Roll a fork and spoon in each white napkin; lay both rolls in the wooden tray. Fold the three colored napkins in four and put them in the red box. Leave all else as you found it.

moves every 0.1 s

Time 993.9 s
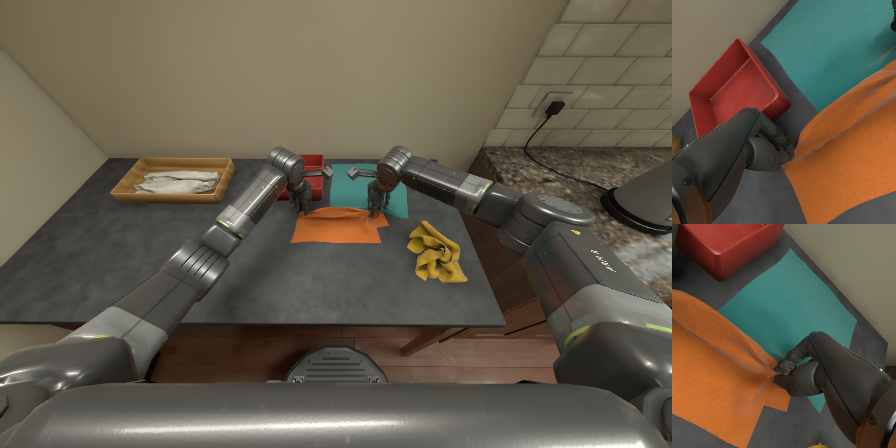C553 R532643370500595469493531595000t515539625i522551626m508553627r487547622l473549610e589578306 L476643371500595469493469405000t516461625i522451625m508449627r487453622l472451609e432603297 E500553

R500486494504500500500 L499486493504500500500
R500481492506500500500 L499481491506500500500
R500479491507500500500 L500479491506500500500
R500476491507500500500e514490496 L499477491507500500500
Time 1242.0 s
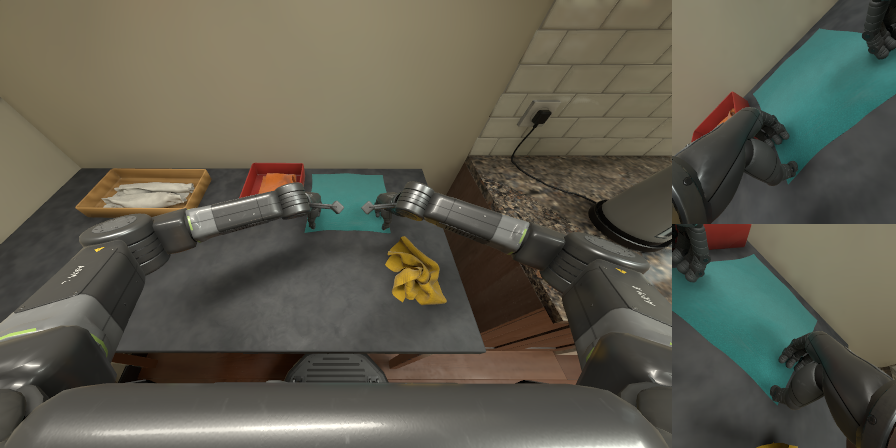C553 R538644361500600499485501599038t515521624i521573625m504573625r487573622l472575609e607586291 L484644362500600500486500401037t515479624i521427625m504427625r487426622l473424609e410586300 E500553

L499505500
hold
R499499499 L500500499
hold
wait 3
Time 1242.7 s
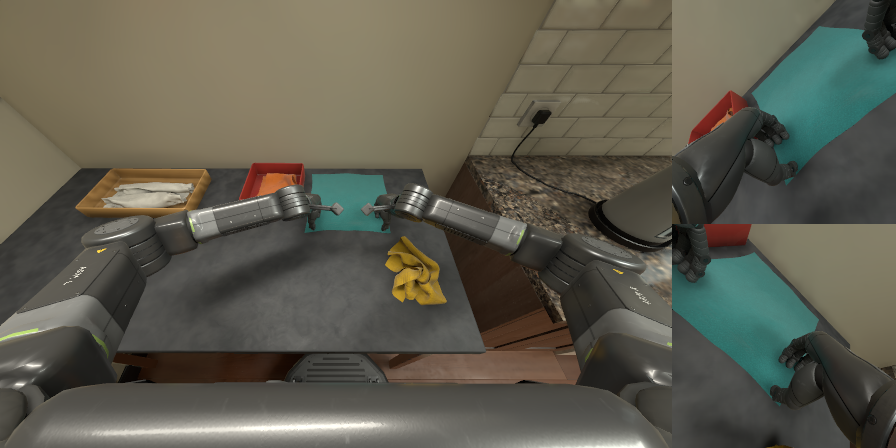C553 R538645361500600499485501599038t515521624i521573625m504573625r487573622l472575609e606587291 L484645362500600500486500401037t515479624i521427625m504427625r487426622l473424609e411586300 E500553

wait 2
R499500499
R499501499 L500501499
R500503499 L500502499
R500503499 L499503499
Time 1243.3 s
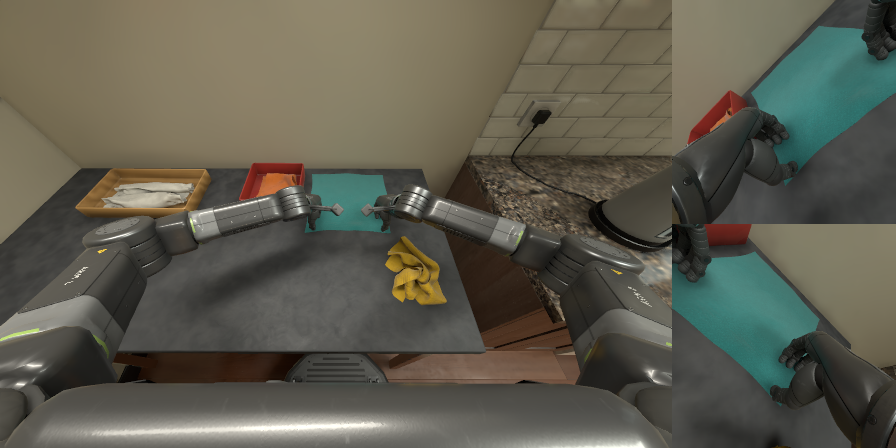C553 R538645361500600499485501599038t515521624i521573625m504573625r487573622l472575609e606587291 L484646362500600500486500401037t515479624i521427625m504427625r487426622l473424609e411587300 E500553

R500503499 L499504499
R500503499
Lt501501500
hold
R500504499 L499503499
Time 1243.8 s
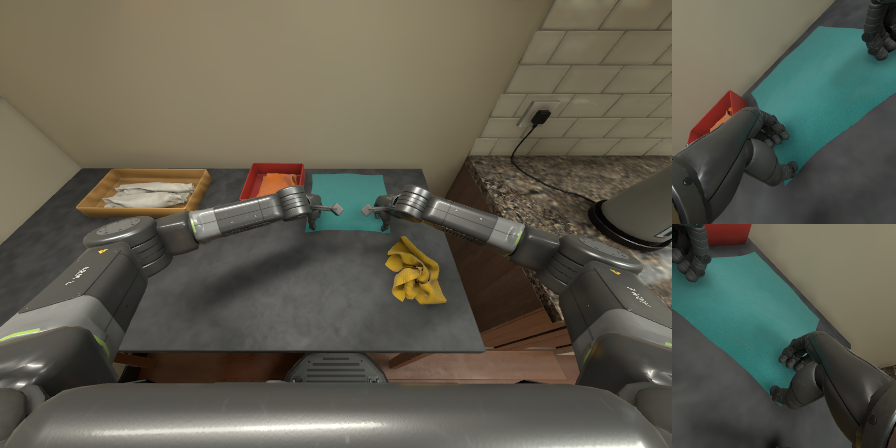C553 R538646362500600500485500599038t515520624i521573625m504573625r487573622l472575609e606588291 L484646363501600500486501401037t515479624i521427625m504427625r487426622l473424609e411587300 E500553

Lt501501501m501499501
hold
hold
Rt501501500m500501501
hold
R500503499499500500500 Lm499499500
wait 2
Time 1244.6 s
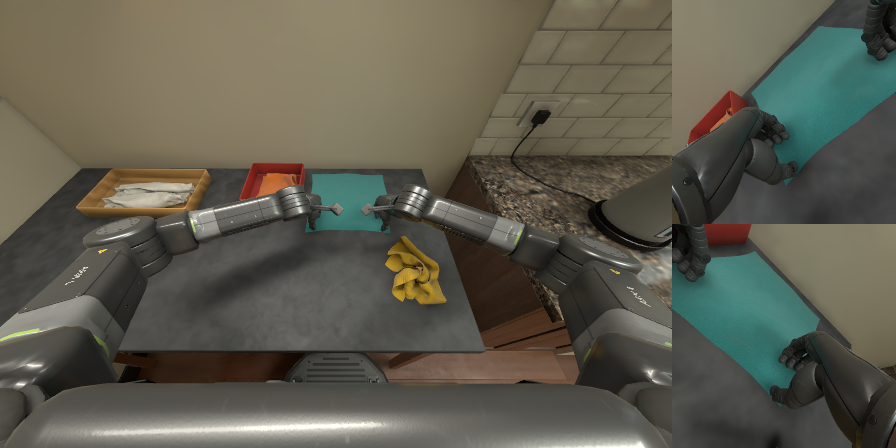C553 R538646362500600499485501599038t515520624i521573625m504572625r487573622l472575609e606587291 L484646363500600500486500401037t515479625i521427625m504427625r487426622l473424609e411587300 E500553

Rm500502501 Lt501502500
hold
Ri499500501
Rt501501501 Lm500499501
hold
Rm500502501
hold
Rm500502501 Lt502502501
Rt500508499i500494499m500495500r500494500l500494500 Lt501496500i500504500m500505500r500505500l500505500
hold
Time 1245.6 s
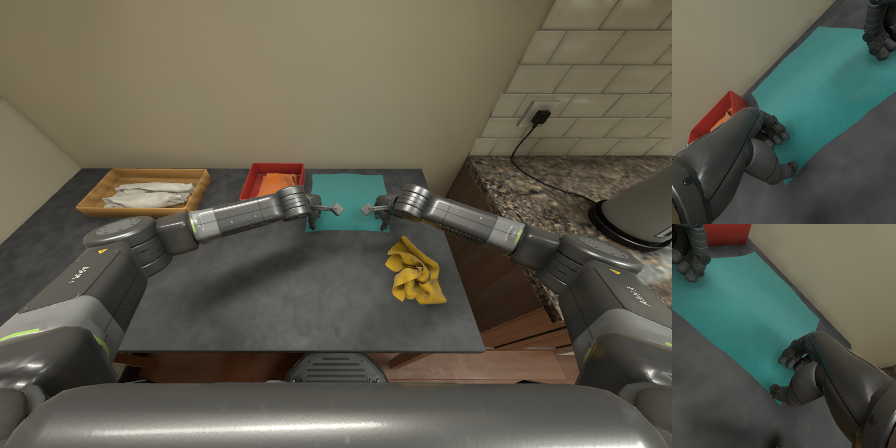C553 R538646362500600499485501599031t515524625i521570625m504570625r487570622l472572609e606587291 L484646363500600501486501401034t515479624i521429625m504430625r487429622l473427609e411587300 E500553

Ri500494500m500495500r500494500l500494500 Lt500495500i500504500m500505500r500505500l500505500
R500503498t500504500i500496500m500495500r500494500l500495500 L499504499t500495500i500504500m500505500r500505500l500505500
Rt500503500i500496500m500496500r500494500l500495500 Lt500495500i500504500m500505500r500505500l500505500
Rt500504500i500495500m500495500r500494500l500495500 Lt501495500i500504500m500505500r500505500l500505500
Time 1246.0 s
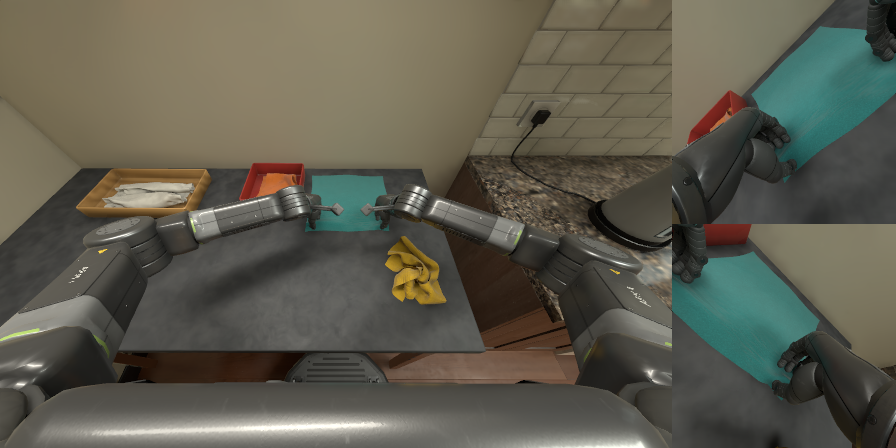C553 R538646362500600499485501599020t515529624i521564625m504564625r487563622l472565609e606587291 L484646362501600500486500401025t514475625i521434625m504436625r487435622l472434609e411587301 E500553

Rt500504500i500496500m500496500r500494500l500495500 L499503499t501494500i500504500m500505500r500505500l500505500
R500504499t500504500i500495500m500495500r500494500l500495500 Lt501494500i500504500m500505500r500505500l500505500
Rt500504500i500495500m500495500r500494500l500495500 Lt501494500i500504500m500505500r500506500l500505500
Rt500505500i500495500m500495500r500494500l501495500 Lt501494500i500504500m500505500r500506500l500505500
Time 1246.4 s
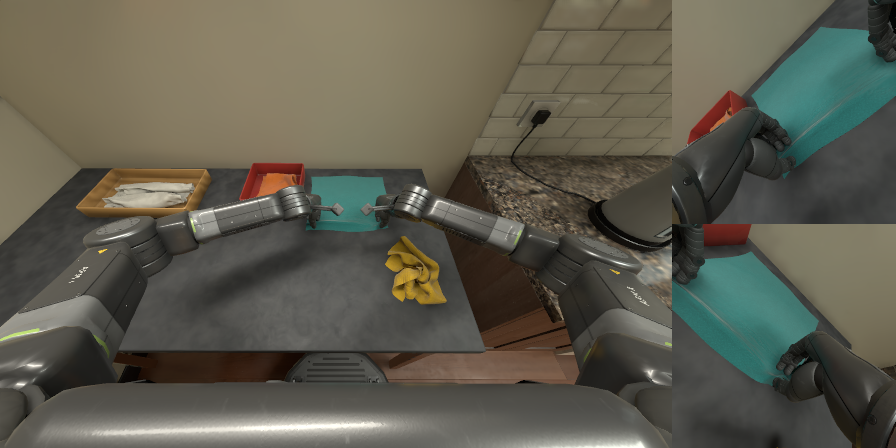C553 R538646362500600499485501599010t516534624i521559626m504559625r487555622l472559609e606587291 L484646362501600500486500401014t515470625i521439625m504442625r487442622l472440609e411587300 E500553

Ri500495500m500495500r500494499l501495500 L499504500t500494500i500504500m500505500r500506500l500505500
R500503498t499505500i500494500m500495500r500494499l500495500 Lt500493500i500505500m500505500r500506500l500505500
Rt499505500i500494500m500495500r500495500l500495500 Lt500493499i500505500m500505500r500506500l500505500
R500504498t500506500i500493499m500495500l500495500 Lt501492499i500505500m500505500r500506500l500506500
